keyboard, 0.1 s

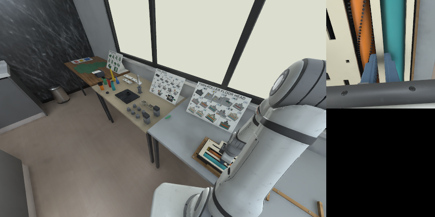R 360 675 284, 1 100 1, -67 1 -74, 12. Base. Camera 735, 0 66 75, 100 0 0

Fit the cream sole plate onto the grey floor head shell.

> z15
